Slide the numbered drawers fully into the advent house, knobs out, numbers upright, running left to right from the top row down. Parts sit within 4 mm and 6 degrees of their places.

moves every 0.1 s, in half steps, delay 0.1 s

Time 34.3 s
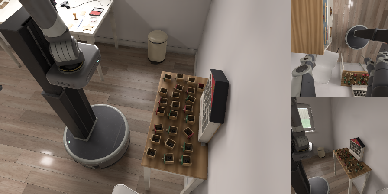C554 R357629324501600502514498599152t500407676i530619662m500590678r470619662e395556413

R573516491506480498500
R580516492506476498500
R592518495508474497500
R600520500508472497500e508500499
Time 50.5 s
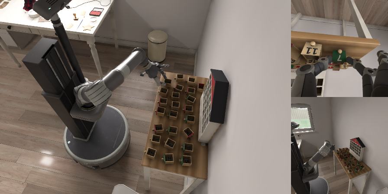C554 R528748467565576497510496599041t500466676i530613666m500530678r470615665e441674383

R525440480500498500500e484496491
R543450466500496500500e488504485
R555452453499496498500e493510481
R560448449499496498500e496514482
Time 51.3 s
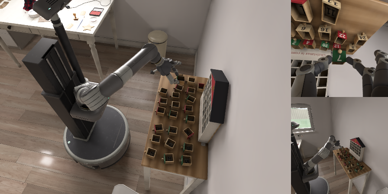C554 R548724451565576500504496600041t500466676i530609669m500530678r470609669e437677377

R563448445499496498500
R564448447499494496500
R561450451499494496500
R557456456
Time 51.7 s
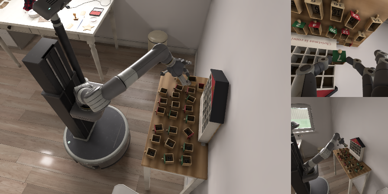C554 R562712439566575503499497600041t500466676i530609669m500530678r470609669e441679377

R547472470499498498500e527512510
R535488485
R519498493
hold
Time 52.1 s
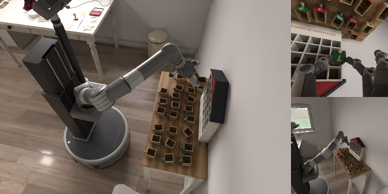C554 R573705432566575504497497600041t500466676i530609669m500530678r470609670e446681380

hold
hold
R502500499502500499500
R506498498
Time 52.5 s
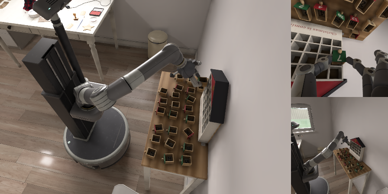C554 R573705432567575504497497600041t500466676i530609669m500530678r470609670e446681380

R512498492
R516500490
R521502494500506500500
R525502504500514500500
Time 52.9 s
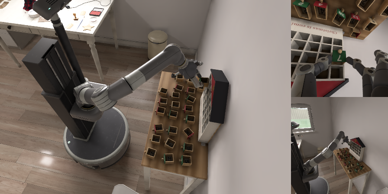C554 R576705431567574504497497600041t500466676i530609669m500530678r470609670e448682380

R529500504499516498500
R530500500499514498500
R520500497500508500500
hold
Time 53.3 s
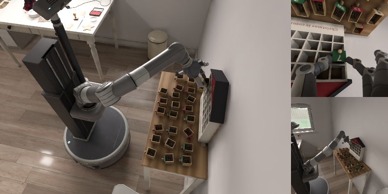C554 R582705431567574498508496600041t500466676i530609669m500530678r470609670e452680386

R500500500
hold
Rt500503499m500496499r500505496
Rt500501500m500499500r500502499
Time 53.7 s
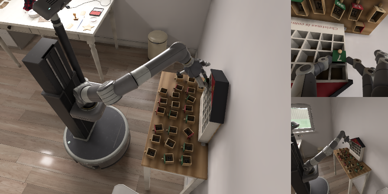C554 R583706431567574497509496600041t500466676i530609669m500530678r470609670e453680387

Rt500499500m500501500r500501500
Rt500498500m500502500
Rt500496500m500503500
Rt500496500m500503500
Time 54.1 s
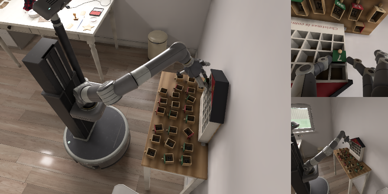C554 R583706431567574497509496600043t500465676i530609669m500532678r470609670e453680387

Ri500504498m500503500r500504497
Rt500499500i500510493r500508494
R498500501i500512491r500511492
R485500501498496501500m500501500r500508494
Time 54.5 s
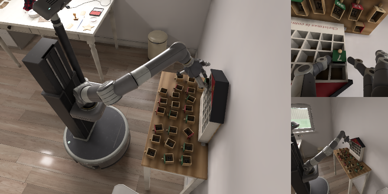C554 R583706431567574497509496600050t500462676i530613667m500535678r470610669e453680387

R473500501497490503500i500507494
R467500508496488506500r500505496e486500484
R470502517496488506500i500503497r500505496
R485502535497492503500r500505496
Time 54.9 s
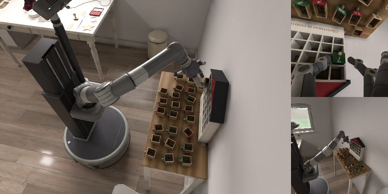C554 R578706432565576499503499600050t500462676i530623659m500536678r470616664e450680385

R504498545r500505495
R521500535r500505496
R531502510
R534502494
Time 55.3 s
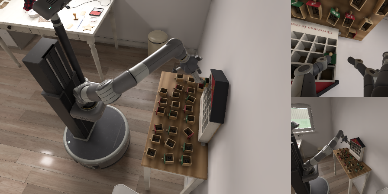C554 R578706440564577500499500600051t500462676i530624657m500536678r470620661e453679389

R530502494r500504496
R516500498
hold
Rt500499500r500504496
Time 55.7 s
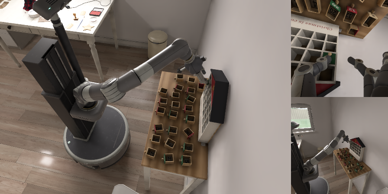C554 R584706439564577500499500600050t500462676i530624657m500536678r470622660e457681392

Rr500503497
R500500500
R490502501
R477504508e486500484
R465514521r500503497e482500481
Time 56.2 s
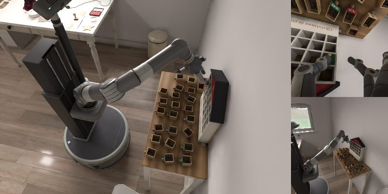C554 R582707439564577500499500600051t500462676i530624657m500536678r470621661e456680391

R459530534502498499500
R456542548
R454550557r500503497
R456556560503498501500e497502492
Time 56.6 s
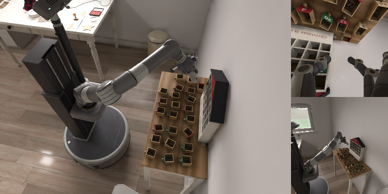C554 R573714448565576501499499600051t500462676i530624657m500536678r470619662e452680387

R456556560r500503497e504506494
R457556558503498501500r500506494e504506499
R456556560e505504502
R455556559503498501500e508502506
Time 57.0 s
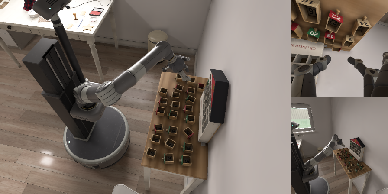C554 R563727462565576503498498600051t500462676i530624657m500536678r470618663e452680386

R454556561e512502509
R456554560503498501500e515504514
R460550555e515504514
R471536538
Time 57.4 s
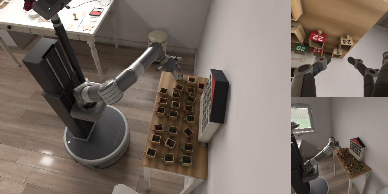C554 R553739475565576505497496600051t500462676i530624657m500536678r470619662e454681388

R482522521
R491510512
R497502503
hold
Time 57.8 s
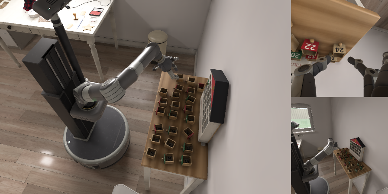C554 R550743480565576505497496600051t500462676i530624657m500536678r470619662e456681391

hold
hold
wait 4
R504514499
R508528499
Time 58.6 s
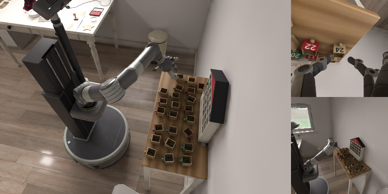C554 R550743479564576505496496600051t500462676i530624657m500536678r470619662e456681391

R507534502
R503530501t500504500m500495500
R498520501
Rt500505500m500495500
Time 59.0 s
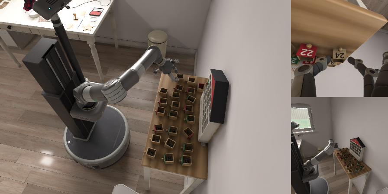C554 R551750480564576505497496600050t500462676i530624657m500535678r470619662e458683391

R500500500t500505500m500495500
Rm500494500
Rt500501500i500499501m500496499r500505495
R500500500t500502499i500495505m500494498r500502498
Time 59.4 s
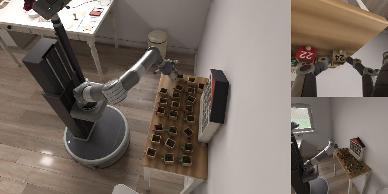C554 R551751480564576505496496600041t500466676i530624657m500531679r470619662e458683391

Rt500504499i500493506m500493498r500499500
Rt500505499i500492506r500499501
R500498500i500494504r500499500
R500484500i500493505r500501499e499502496
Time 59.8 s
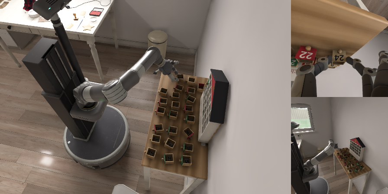C554 R551751480564576505496496600040t500466676i530616664m500530678r470615665e459683391

R499466498i500493505
R500452494r500495503
R500446489
R502460465
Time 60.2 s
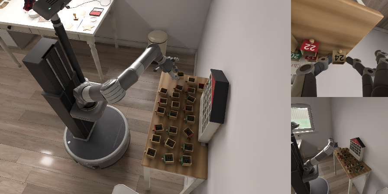C554 R551743479564576505496496600040t500466676i530610668m500530678r470613666e457681391

R504478439i500499501r500496502e470504458
R504488416e464514441
R505490402501502497500e456516435
R506490398e452516438
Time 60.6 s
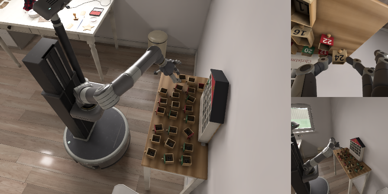C554 R552738464565576505496496600040t500466676i530609669m500530678r470608669e450681382

R504490399e452516443
R506490398e452518449
R506490398e453520453
R506490398499502498500e454520455
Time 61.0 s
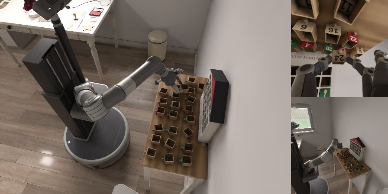C554 R553735441565576505497496600040t500466676i530608670m500530678r470607669e439685369

R506488398e455520459
R506490398e457522464
R506492398500502500500e461522467
R504490399499502498500e461522469
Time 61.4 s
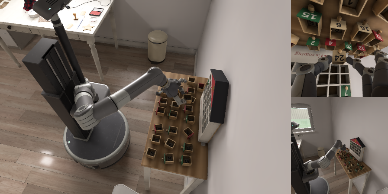C554 R554733418566575505497496600040t500466676i530608670m500530678r470607669e429691360

R504490399e465522472
R506488398499502498500e470522477
R507490400e474520480
R505490401e477520483
